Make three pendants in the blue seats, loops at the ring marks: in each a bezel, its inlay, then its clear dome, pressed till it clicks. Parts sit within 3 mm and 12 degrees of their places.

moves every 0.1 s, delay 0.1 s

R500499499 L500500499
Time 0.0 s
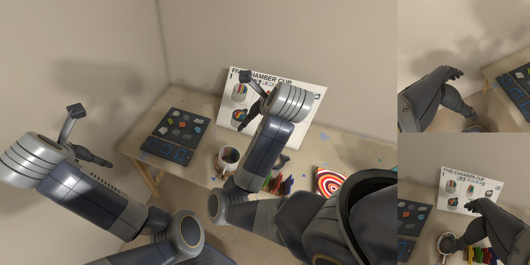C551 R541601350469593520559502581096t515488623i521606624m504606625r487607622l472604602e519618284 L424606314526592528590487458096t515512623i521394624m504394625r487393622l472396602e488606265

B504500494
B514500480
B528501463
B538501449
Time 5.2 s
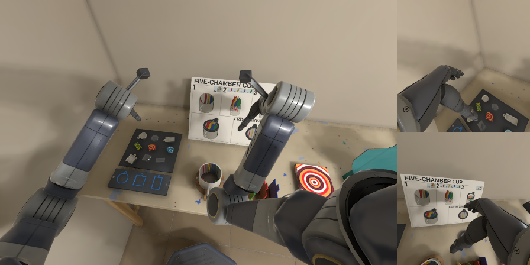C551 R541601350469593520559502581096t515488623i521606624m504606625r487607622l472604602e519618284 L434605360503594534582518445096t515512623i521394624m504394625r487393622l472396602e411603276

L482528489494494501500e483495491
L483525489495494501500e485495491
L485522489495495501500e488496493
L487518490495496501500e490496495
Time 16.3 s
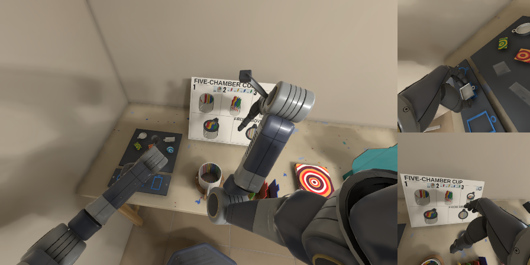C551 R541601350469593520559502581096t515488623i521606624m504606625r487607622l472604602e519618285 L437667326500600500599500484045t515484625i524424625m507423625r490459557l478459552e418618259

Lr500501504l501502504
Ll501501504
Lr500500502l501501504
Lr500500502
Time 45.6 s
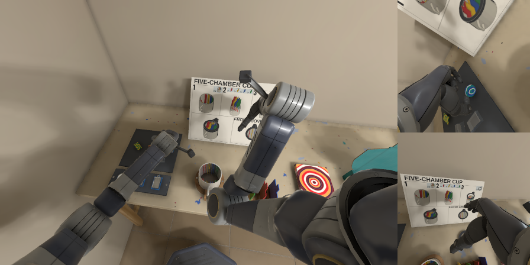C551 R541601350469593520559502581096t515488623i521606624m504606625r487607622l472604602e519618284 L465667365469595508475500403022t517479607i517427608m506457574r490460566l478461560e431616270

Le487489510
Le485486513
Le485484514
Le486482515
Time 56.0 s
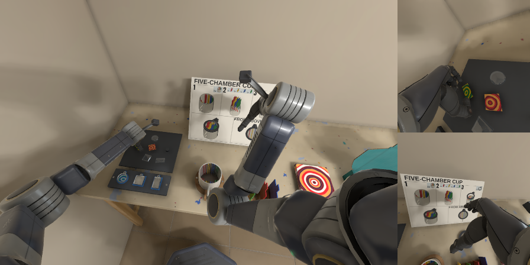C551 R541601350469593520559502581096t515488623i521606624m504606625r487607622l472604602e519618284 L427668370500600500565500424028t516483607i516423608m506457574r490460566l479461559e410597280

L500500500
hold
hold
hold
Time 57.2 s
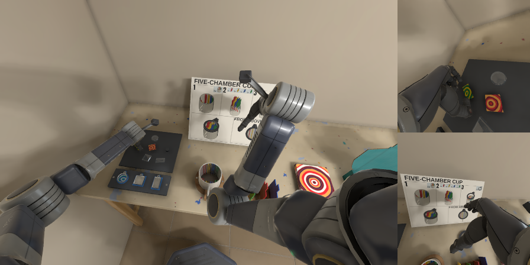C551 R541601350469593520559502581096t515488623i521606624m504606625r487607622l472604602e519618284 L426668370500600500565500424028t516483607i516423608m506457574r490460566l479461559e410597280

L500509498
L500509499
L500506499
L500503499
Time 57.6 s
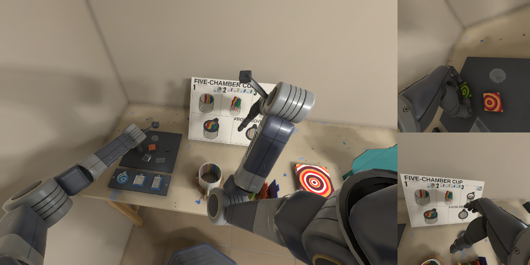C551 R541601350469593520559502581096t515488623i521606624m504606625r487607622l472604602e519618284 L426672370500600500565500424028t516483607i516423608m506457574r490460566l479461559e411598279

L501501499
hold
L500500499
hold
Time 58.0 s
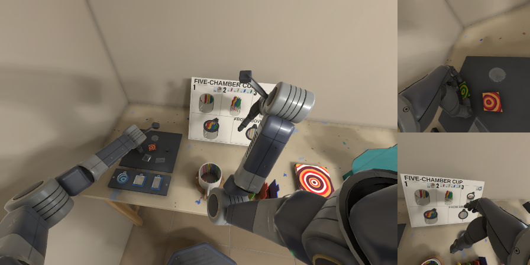C551 R541601350469593520559502581096t515488623i521606624m504606625r487607622l472604602e519618284 L426673370500600500565500424028t516483607i516423608m506457574r490460566l479461559e412599279

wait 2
Lt500494500i500505500
hold
Li501505500
Lt500502499i500501499
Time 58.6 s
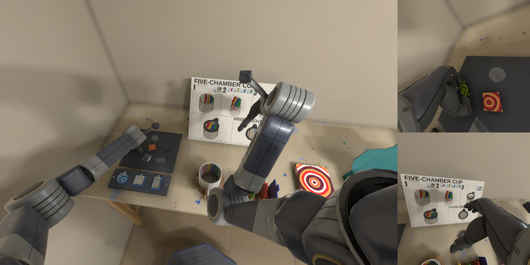C551 R541601350469593520559502581096t515488623i521606624m504606625r487607622l472604602e519618284 L426673370500600500565500424022t516479607i516427608m506457574r490460566l479461559e412599279

Lt500501499i500503498m500500498r500500499l500500499
Lt500500499m500500497r500500497l500500498
L501497499m500500497
L501494499t500498500i500501500m500500497r500500497l500500498
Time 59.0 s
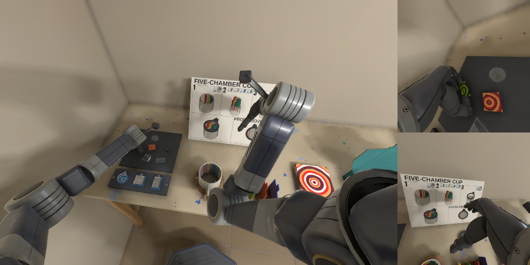C551 R541601350469593520559502581096t515488623i521606624m504606625r487607622l472604602e519618284 L426673370500600500565500424023t516480606i517429607m506457572r490460565l479461558e412599279

L500490499m500500497r500499498l500499498
L500487499t500498500i500502500
L501487497500501500500i500503500r500499499
L503490494500502500500
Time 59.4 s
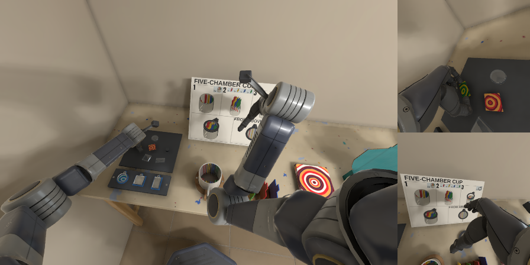C551 R541601350469593520559502581096t515488623i521606624m504606625r487607622l472604602e519618284 L426669370500600500564500424022t516479607i517428607m506457569r490459561l479460556e410598279

L508494487500506500500e489500492
L515497476500512500500e483504483
L522499466500517500500e480508474
L527499459500521500500e480509470
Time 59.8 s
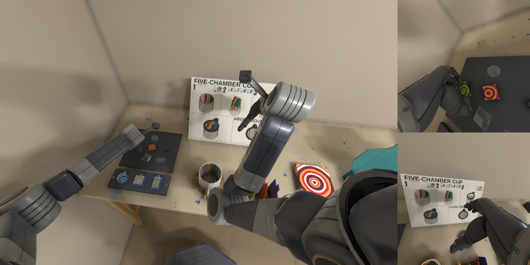C551 R541601350469593520559503581096t515488623i521606624m504606625r487607622l472604602e519618284 L431666362500600500554500416021t516479607i517429608m506457569r490459561l479460556e403599271

L529499456499523500500e481507469
L529500455499523500500e483505471
L529501456500523500500e484502474
L529501456500523499500e485498477
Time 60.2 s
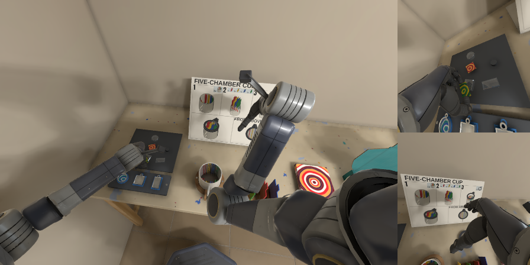C551 R541601350469593520559502581096t515488623i521606624m504606625r487607622l472604602e519618285 L443666343499600501523501403022t516479607i517429608m506457568r490459561l479460556e395602258

L527501458499521499500e487496482
L524502463499519500500e490495487
L518503472499515500500e493495492
L510503483499509500500e496496497
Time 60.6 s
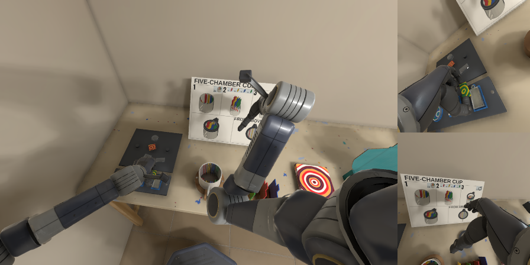C551 R541601350469593520559502581096t515488623i521606624m504606625r487607622l472604602e519618285 L454667327500600500492500400022t516479607i517429608m506457568r490459561l479460556e391601252

L505502492e498498500
L502500498500501500500
hold
hold
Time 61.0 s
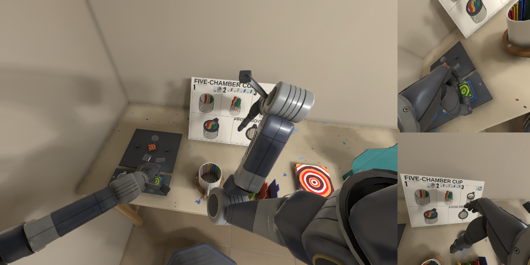C551 R541601350469593520559502581096t515488623i521606624m504606625r487607622l472604602e519618284 L456668324500600500487500401022t516479607i517429608m506457568r490459561l479460556e390600251

hold
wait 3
L500501499498501489500
L500503499497501478500
L498503499497500477500
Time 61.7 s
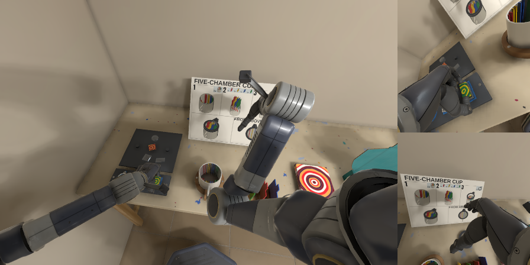C551 R541601350469593520559503581096t515488623i521606624m504606625r487607622l472604602e519618284 L456668324511599498486499401022t516479607i517429608m506457568r490459561l479460556e387598248

L498502499498500481500
L499502500499500489500
L500502500
hold
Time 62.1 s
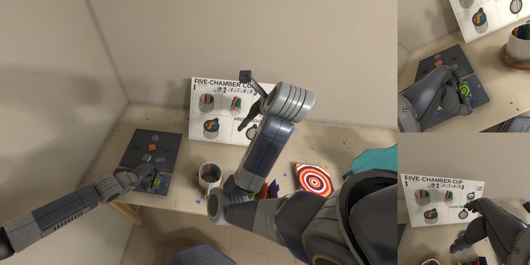C551 R541601350469593520559502581096t515488623i521606624m504606625r487607622l472604602e519618285 L457669324533594495486500401022t516479607i517429608m506457568r490459561l479460556e384593248

L501500499
hold
hold
hold
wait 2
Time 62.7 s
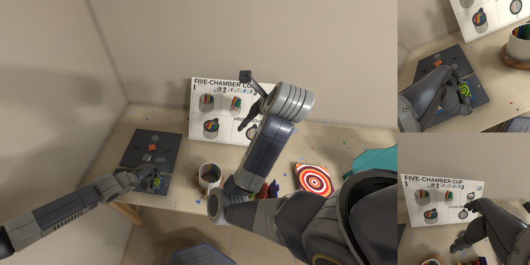C551 R541601350469593520559502581096t515488623i521606624m504606625r487607622l472604602e519618284 L457670324533594495486500401022t516479607i517429608m506457568r490459561l479460556e384593248

L501500499
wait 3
L501499500i500502500
Lt501500500i500501500
Lt500502500i500498500
Lt499503500i500497499
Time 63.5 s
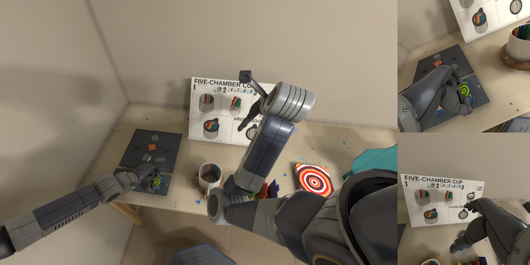C551 R541601350469593520559502581096t515488623i521606624m504606625r487607622l472604602e519618284 L457670324533594495486500401022t517479607i517429608m506457568r490459561l479460556e384593248

Lt499504500i499495500m500500501r500500501
Lt500502500m500500503r500500502l500500502
Li500498500m500500504r500501503l500501502
Lm500500504r500501503l500501503
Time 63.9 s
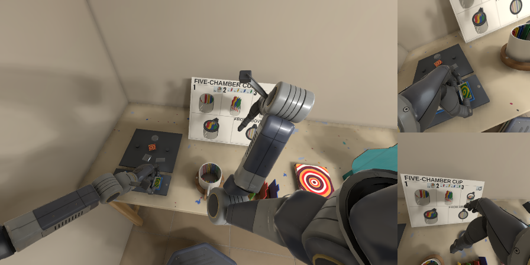C551 R541601350469593520559502581096t515488623i521606624m504606625r487607622l472604602e519618284 L457670324533594495486500401028t516483607i516424608m506457571r490459563l478460557e384593248

Ll500500502
Lm500500502r500500502
L501498499l501500501
L501495499
L500492499
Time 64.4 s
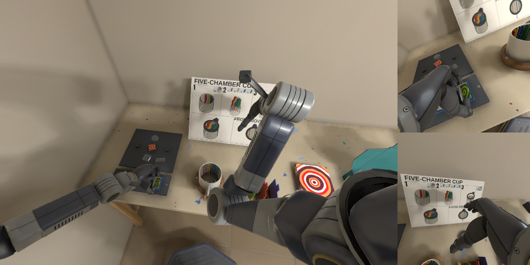C551 R541601350469593520559502581096t515488623i521606624m504606625r487607622l472604602e519618284 L457669324533594495486500401028t516483607i516424608m506457574r491460566l479461559e384593248

L501489499
L501489501500499500500
L499491504500498501500e498494506
L496493514499496503500e502496513
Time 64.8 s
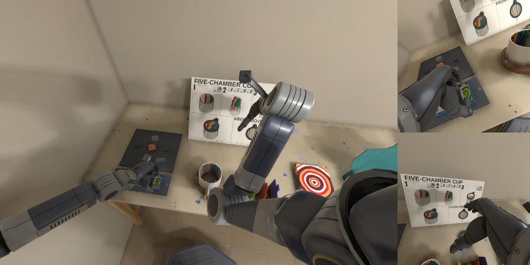C551 R541601350469593520559502581096t515488623i521606624m504606625r487607622l472604602e519618285 L457665325532594496487500401028t516483607i516424608m506457574r491460566l479461559e383591249

L493497528498493507500e509502521
L491499539498490509500e515504530
L488499547499488511500e520504536
L486499552500486512500e524501540
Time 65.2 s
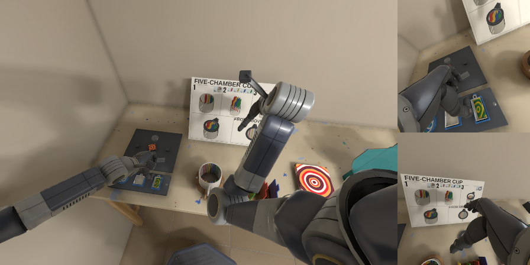C551 R541601351469593520559502581096t515488623i521606624m504606625r487607622l472604602e519618285 L453664338523597496499496400028t516483607i516424608m506457574r491460566l479461559e387592257

L486501552500485512500e528498542
L487503549500486512500e531497540
L488505544501488511500e532498535
L491506533502491508500e527499526
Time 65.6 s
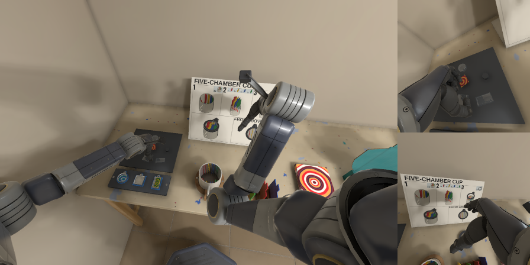C551 R541601350469593520559502581096t515488623i521606624m504606625r487607622l472604602e519618284 L446666362505600498522497402028t516483607i516424608m506457574r491460566l479461559e402591278

L494506519502494505500
L497504508
hold
hold
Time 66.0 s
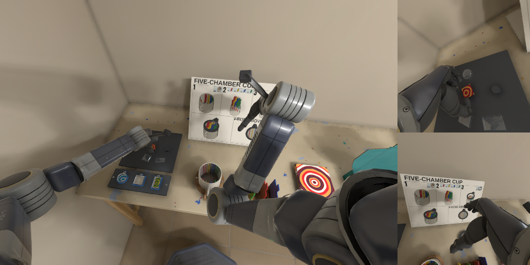C551 R541601350469593520559502581096t515488623i521606624m504606625r487607622l472604602e519618284 L444668368501600500527500404028t516483607i516424608m506457574r491460566l479461559e406591281

hold
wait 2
L500502499500499501500t500498500i500501500
L500506499t500496499i500503499m500500498r499500498l500500499
L501508499t500499500i500501500m500499500r499500500l499500500
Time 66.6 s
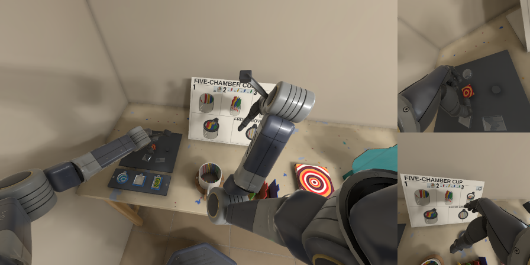C551 R541601350469593520559502581096t515488623i521606624m504606625r487607622l472604602e519618284 L444669368500600500528500404027t516482607i516424608m506457574r491460566l479461559e407592282

L500509499t500498499i500502499m500500499r500500499l500500499
L500507499t500498500i500502500m500500501r500500501l500500501
L500504499t500499500l501500500
L500501499t500499500i500502500m500500498r500499498l500500498
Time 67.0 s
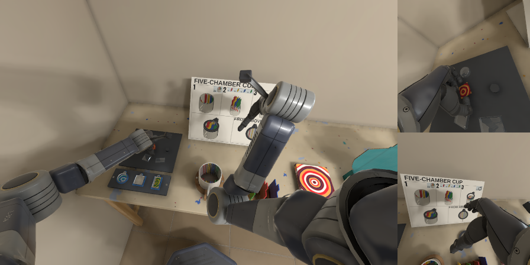C551 R541601350469593520559502581096t515488623i521606624m504606625r487607622l472604602e519618284 L444672368500600500528500404023t516480606i517426607m506457573r490460565l479461559e408593282

L501500499t500501500i500500501m500500501r500499500l501500500
L501500499t500498500i500502500m500500499r500500499l500500499
Lt500499500i500500501m500500501r500500502l500500502
Lm500500501l500500501
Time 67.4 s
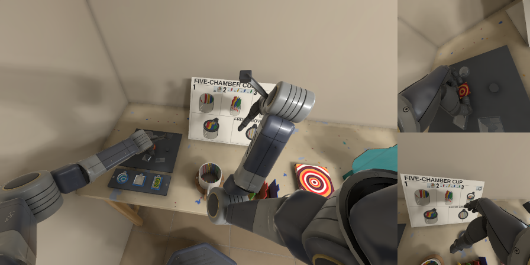C551 R541601350469593520559502581096t515488623i521606624m504606625r487607622l472604602e519618284 L444673368500600500528500404020t516478606i517428608m506457573r490460566l479461559e409593282

Li500499500m500500501r500500501
hold
hold
Lt501495500i501505500
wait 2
Lt500502500i500501500
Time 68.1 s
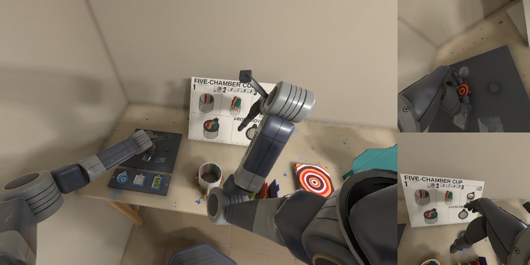C551 R541601350469593520559502581096t515488623i521606624m504606625r487607622l472604602e519618284 L444673368500600500528500404015t517474606i517431608m506457574r490460566l479461560e409593282

Lt500501499i500502499m500500498r500500499l500500499
Lm500500497r500500497l500500497
L500498499t500498499i500502499m500500497
L500494499t500498500i500502500m500500497r500500497
L500490499m500500497r500499498l500499498
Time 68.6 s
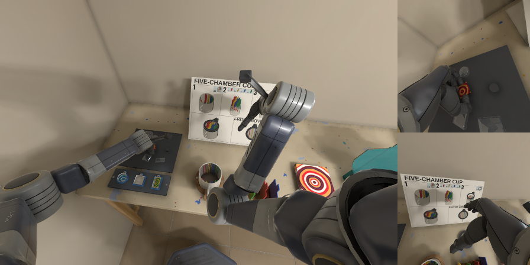C551 R541601350469593520559502581096t515488623i521606624m504606625r487607622l472604602e519618284 L444672368500600500528500404016t517475606i517433607m506457571r490460563l479461557e408593281

L500488499i500503500r500499498
L500488497t500498500
L499489494500501500500e492494498
L498492485500504500500t500498499e486495492
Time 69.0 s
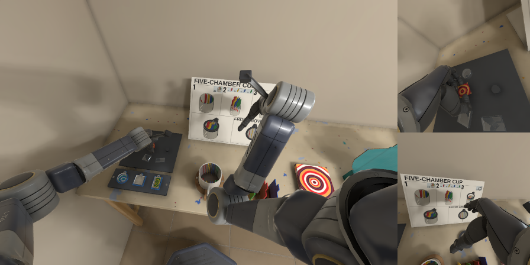C551 R541601350469593520559502581096t515488623i521606624m504606625r487607622l472604602e519618284 L444668367500600500528500404015t517475607i517433608m506457569r490459561l478460555e405591281

L497496472500508500500e478499481
L495499461500512500500e472502471
L494500453500514500500e469500465
L493500450499515500500e470497463
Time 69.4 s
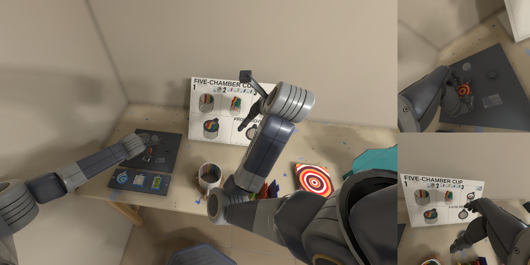C551 R541601350469593520559503581096t515488623i521606624m504606625r487607622l472604602e519618284 L442666355499600501514501401015t517475607i517433608m506457569r490459561l478460555e394591269

L493501449499515500500e472494463
L494501452499514499500e476491465
L495502457499512499500e481490470
L496503468500509500500e487491479
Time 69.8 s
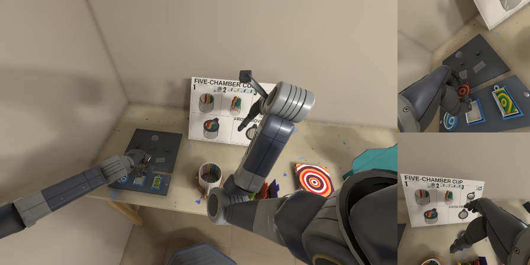C551 R541601350469593520559502581096t515488623i521606624m504606625r487607622l472604602e519618285 L439667336500600500495500400015t517475607i517433608m506457569r490459561l478460555e385589256

L498503481500506500500e493494489
L499502492499503500500
L500501497
hold
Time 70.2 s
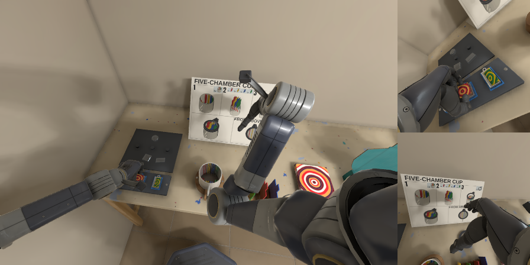C551 R541601351469593520559502581096t515488623i521606624m504606625r487607622l472604602e519618285 L438668327500600500485500401015t517475607i517433608m506457569r490459561l478460555e381587250

hold
hold
hold
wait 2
L500500500499498493500
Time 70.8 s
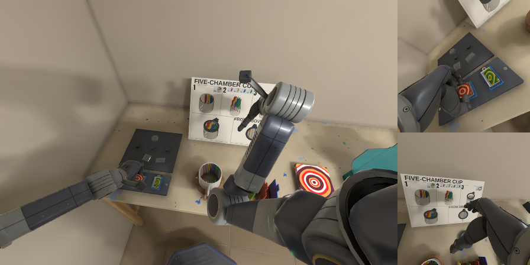C551 R541601350469593520559502581096t515488623i521606624m504606625r487607622l472604602e519618284 L438668326500600500485500401015t517475607i517433608m506457569r490459561l478460555e381587250

L499502500499496487500
L498502499499497486500
L498502499499498488500
L499502500
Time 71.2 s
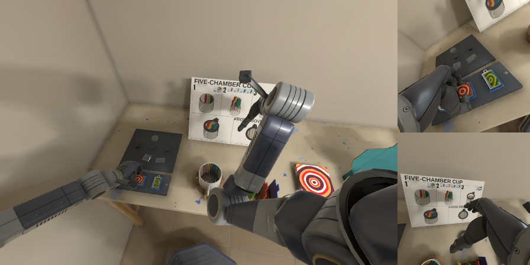C551 R541601350469593520559502581096t515488623i521606624m504606625r487607622l472604602e519618284 L438669327519598498489500401015t517475607i517433608m506457569r490459561l478460555e379584248

L500502500500500498500
L502501499
hold
hold
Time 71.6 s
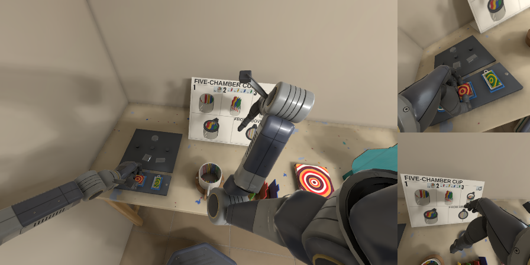C551 R541601350469593520559502581096t515488623i521606624m504606625r487607622l472604602e519618284 L438670327521598498489500401015t517475607i517433608m506457569r490459561l478460555e379584248

L500500499
hold
hold
hold
Lt500499499i501502499
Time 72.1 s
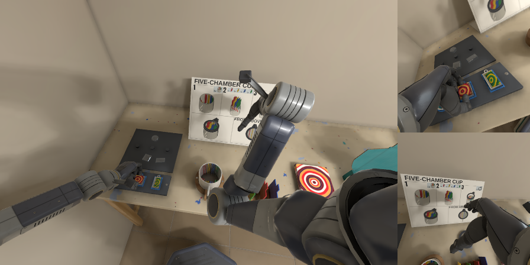C551 R541601350469593520559502581096t515488623i521606624m504606625r487607622l472604602e519618284 L438670327521598498489500401015t517475607i517433608m506457569r490459561l478460555e379584248

Lt500499500i500501500
Lt500502500i500498500
Lt499503500i499497500
Lt499504500i499496500
